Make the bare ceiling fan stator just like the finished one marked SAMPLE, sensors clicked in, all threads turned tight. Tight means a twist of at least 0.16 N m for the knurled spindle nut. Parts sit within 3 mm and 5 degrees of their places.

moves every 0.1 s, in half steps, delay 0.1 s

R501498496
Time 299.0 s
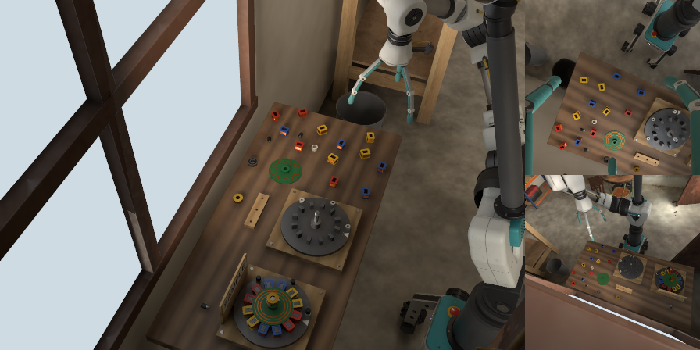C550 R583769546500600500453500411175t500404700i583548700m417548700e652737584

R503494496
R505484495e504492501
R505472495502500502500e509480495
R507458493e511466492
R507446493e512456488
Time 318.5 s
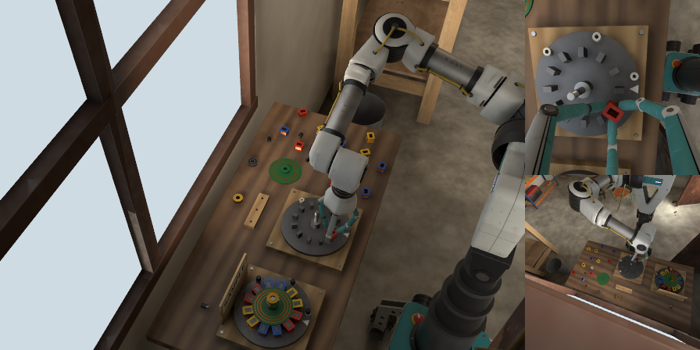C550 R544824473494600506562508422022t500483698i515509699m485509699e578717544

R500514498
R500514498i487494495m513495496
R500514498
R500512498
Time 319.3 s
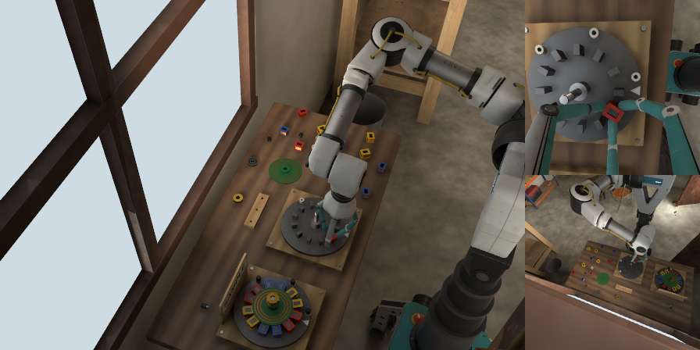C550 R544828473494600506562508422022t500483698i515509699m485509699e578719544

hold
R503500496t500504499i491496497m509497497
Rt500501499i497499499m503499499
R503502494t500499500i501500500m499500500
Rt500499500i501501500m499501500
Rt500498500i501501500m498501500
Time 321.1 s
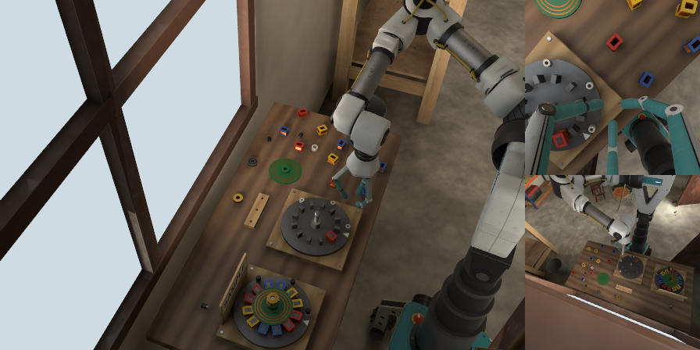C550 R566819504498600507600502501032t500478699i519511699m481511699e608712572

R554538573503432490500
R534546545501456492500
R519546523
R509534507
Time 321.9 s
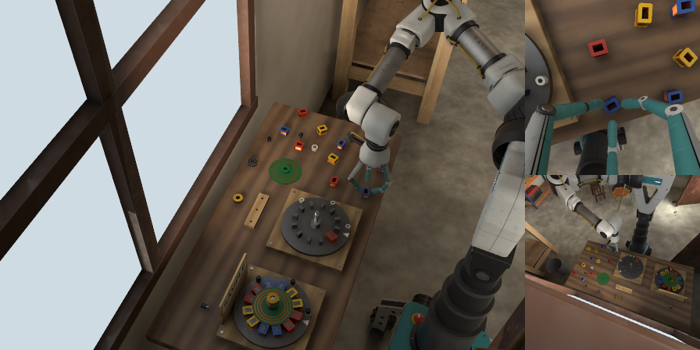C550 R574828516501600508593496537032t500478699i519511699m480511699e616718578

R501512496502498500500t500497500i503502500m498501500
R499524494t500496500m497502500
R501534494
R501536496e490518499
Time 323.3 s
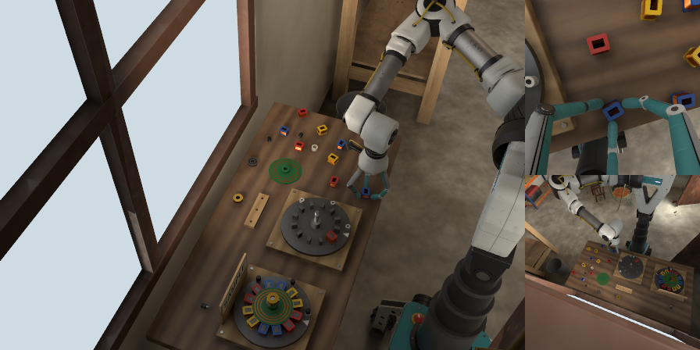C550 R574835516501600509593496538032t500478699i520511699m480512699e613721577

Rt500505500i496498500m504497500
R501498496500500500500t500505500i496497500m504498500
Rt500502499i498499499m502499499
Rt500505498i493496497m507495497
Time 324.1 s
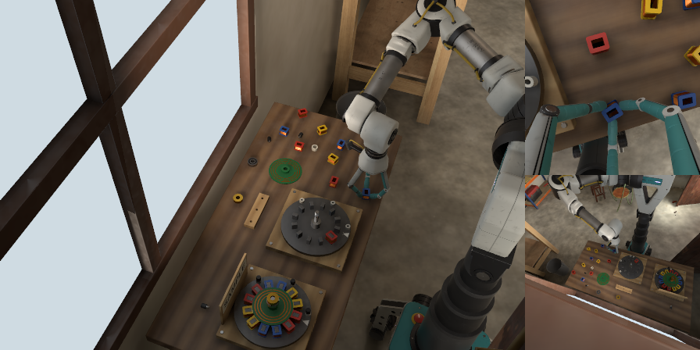C550 R575835516501600508593496537022t500483699i515509699m485509699e614721577

R480408471500490500500m511493496
R456390443500484502500e470440469
R427406406500480500500i490494496m511492496e420448442
R403432379500478500500e383462414
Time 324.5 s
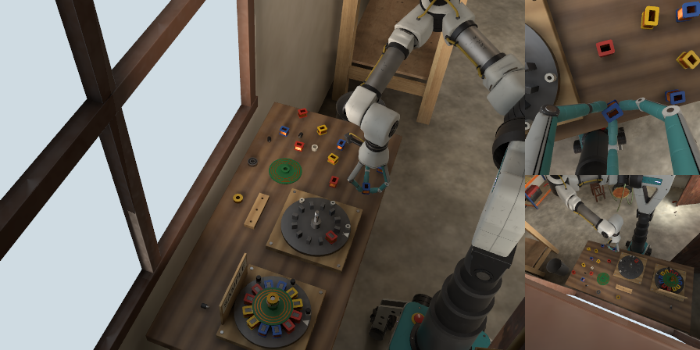C550 R572824513501600508591496541022t500483699i515509699m485510699e614716576

R389462360500476500500
R382484353500476500500
R386494356500478500500
R393500363500480502500
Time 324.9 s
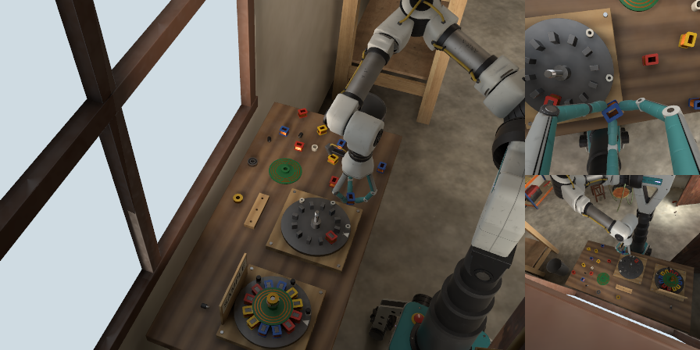C550 R557816495500600509586495551022t500483699i515509699m485509699e595711561

R408508381500482502500e412522398
R424514400500484502500e430520411
R446524427
R465530452
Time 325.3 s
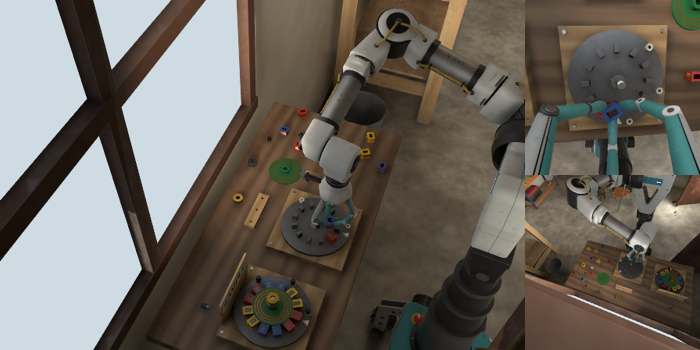C550 R542817476500600509580495560022t500483699i515509699m484509699e579714544

R483526475
R494516489
R499506496
R500500498500500502500
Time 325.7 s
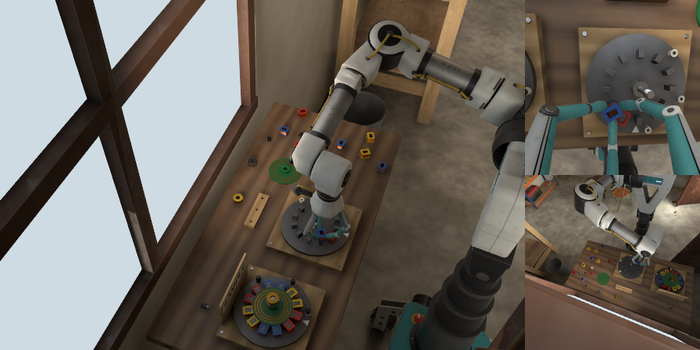C550 R537821470499600509578495562022t500483699i515509699m484509699e575717538

hold
hold
R500498498
R501500496
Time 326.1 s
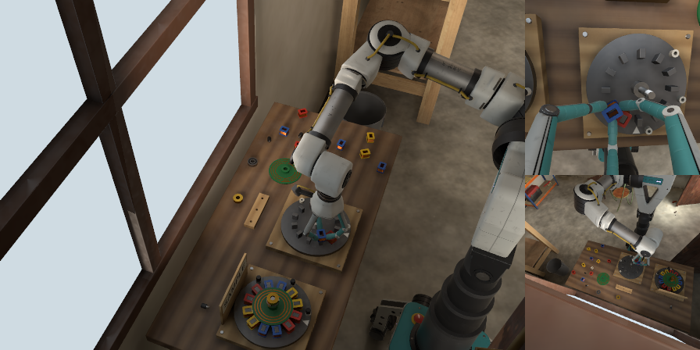C550 R537821470498600508578496562022t500483699i515509699m484509699e575717538

R499502496500502500500
R499506496
R501510496i490494497m511491496
R501512496
R503514496
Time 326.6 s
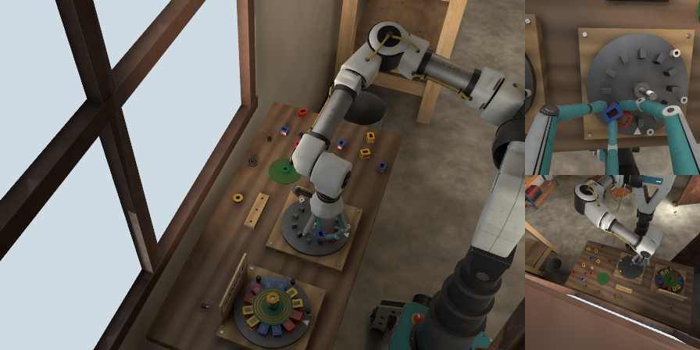C550 R537822470498600508579496561022t500483699i515509699m484509699e575718538

R500514498
R500516498
R500516498
R500516498
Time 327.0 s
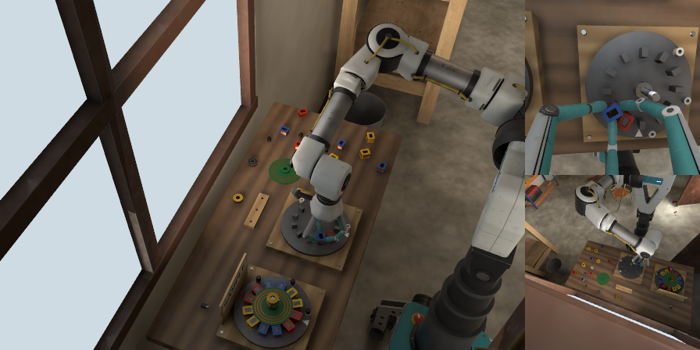C550 R537825470499600508579496561022t500483699i515509699m484509699e574719538

R500514498
R500512498
hold
hold
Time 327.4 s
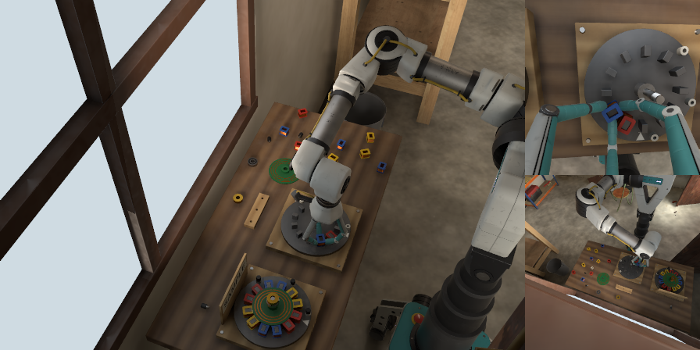C550 R537827470499600508579496561022t500483699i515509699m484509699e574721538

hold
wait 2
Rt500508498i492494497
R501500496t500504499i496497499m505496498
R501500494t500499500i500501500m499500500
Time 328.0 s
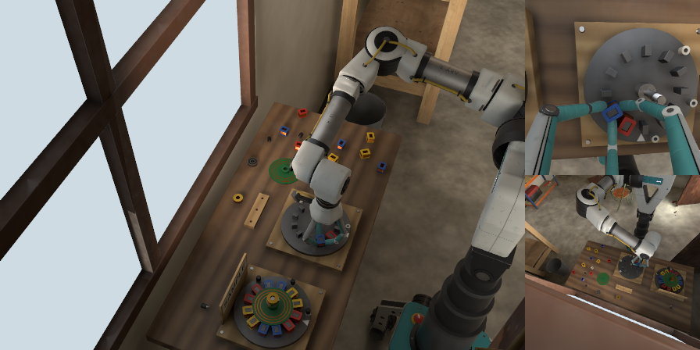C550 R537828470499600508579496561022t500483699i515509699m484509699e574721538

Ri501501500
Rt500498500i501501500m499501500
Rt500498500i502501500m499501500
R500494498m498501500
R504474503500502500500m499500500
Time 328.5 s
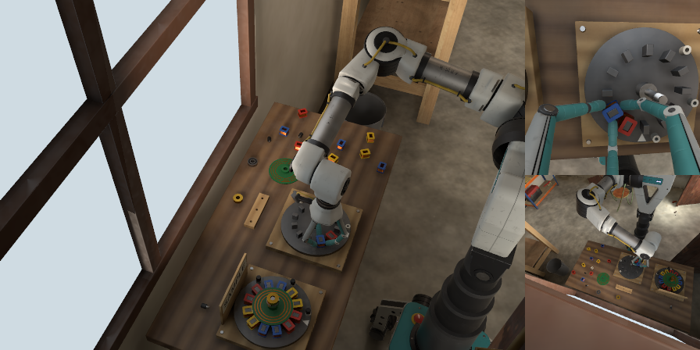C550 R537828469498600508579496561028t500480699i517511699m482511699e574721537

R512452514500506500500t500499500i501500500
R537440548500514500500t500498500i501500500
R566444585500522500500i501500500
R592460619500528500500i501500500m499500500e596460617
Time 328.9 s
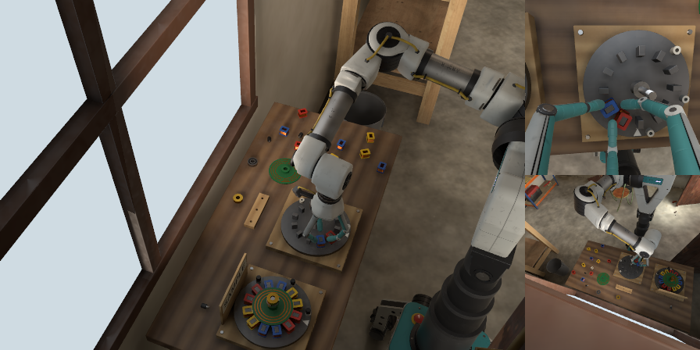C550 R539822473499600508581496558030t500478699i518511699m481511699e578716544

R605476637500532500500e613468624
R612490644500534498500e627480626
R612494644500536498500e640490622
R614496646500536498500e653496613
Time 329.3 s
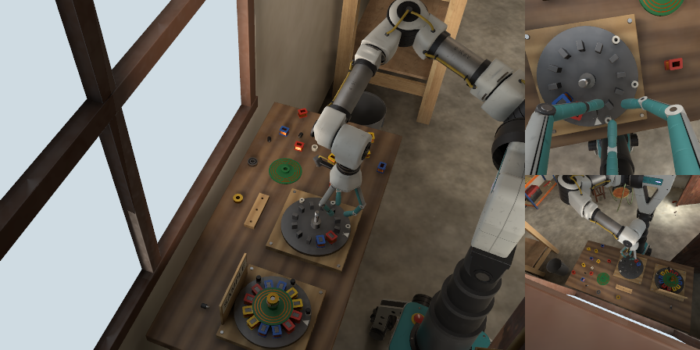C550 R552818491499600508589497546032t500478699i519511699m480511699e591713558

R614498646500534498500e666502605
R614498646500534498500e680508595
R612500644502534498500e690516584
R608504635502532498500e688526568
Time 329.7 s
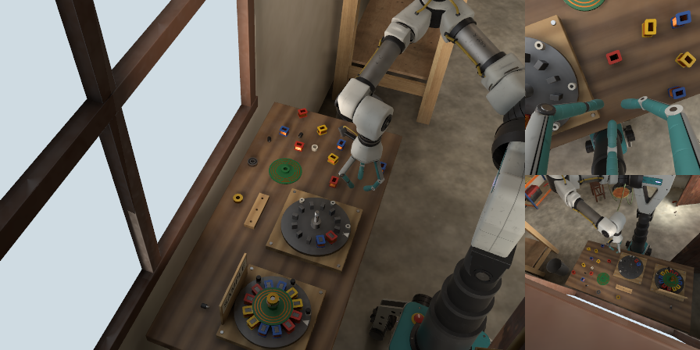C550 R571818517501600507596497527032t500478699i519511699m480511699e623712579

R599512624502530498500
R582526603500526498500e658556539
R565540582502520498500e622558526
R543548553502514498500e577552515
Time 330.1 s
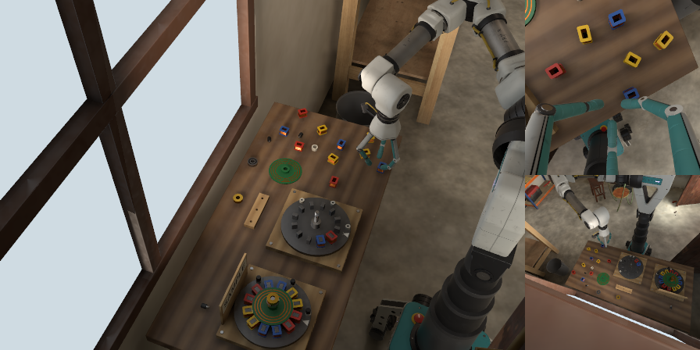C550 R584820535502600507599497513032t500478699i519511699m480511699e643717586

R522548528
R511534510
hold
hold
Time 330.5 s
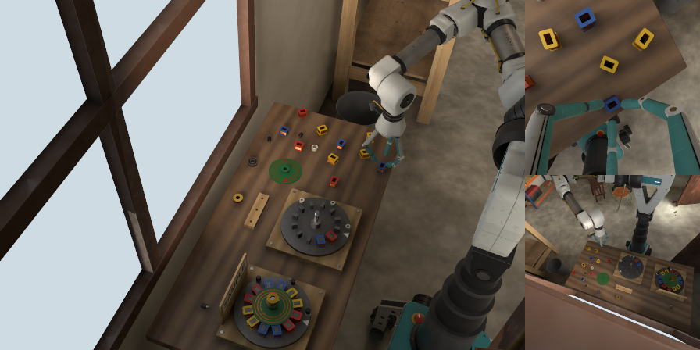C550 R590827542504600508600496507032t500478699i519511699m480511699e651723588

R500502498
hold
hold
R501498496
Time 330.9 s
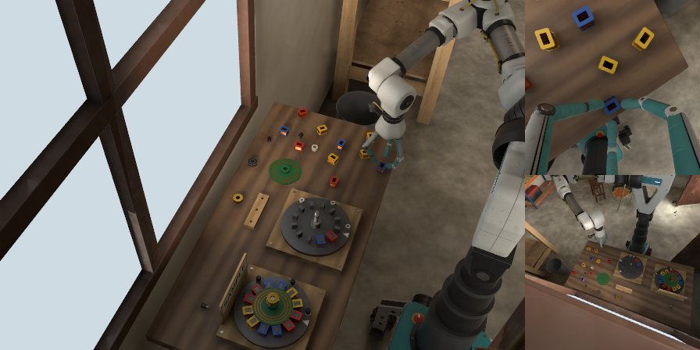C550 R590828542504600508600496507032t500478699i519511699m480511699e651724588

hold
R501504494t500496500i503502500m497502500
R501516494498496500500
R501528494
R501536494
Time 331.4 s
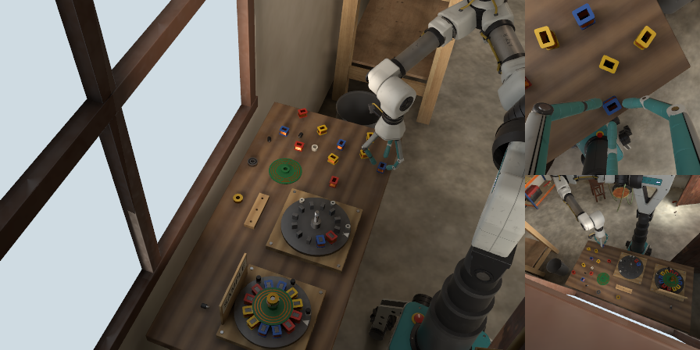C550 R590830541504600507600496508039t500474699i522513699m478513699e651724588

R501532496500498500500i501500500
hold
hold
hold
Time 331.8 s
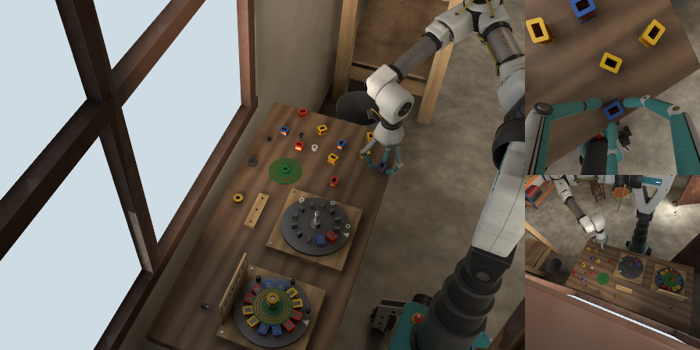C550 R590834541504600507600496509039t500474699i523513699m477513699e649726588

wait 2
R502500498t500504500i496498500m504498500
R502502498502500500500
Rt500504500i496498500m504498500
Rt500504500i496498500m504498500
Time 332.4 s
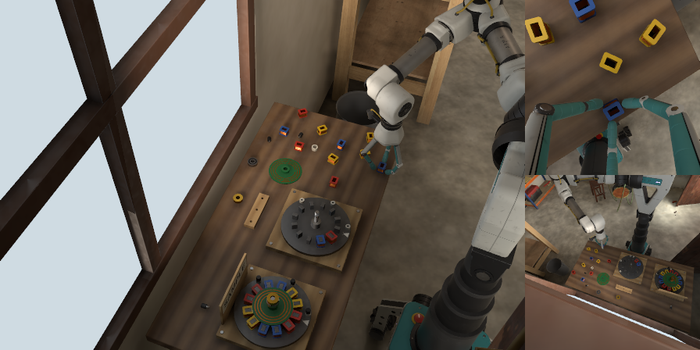C550 R590835541504600507600496509033t500477699i520511699m480511699e649726588

Rt500504500i496498500m504498500
Rt500504500i496497500m504498500
Rt500500501i500499500m504498500
Rt500503499i495497498m505497498
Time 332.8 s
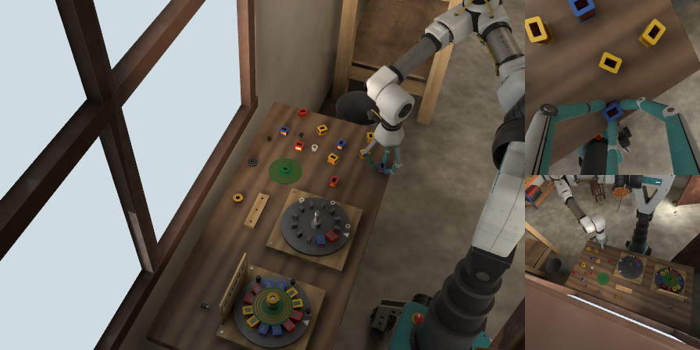C550 R590835541504600508600496509025t500481699i516509700m484509700e649726588

Rt500507497i490495496m509494496
R500494498t500509497i488494496m509494496
R501474496i490495497
R499446496t500507498m509494497
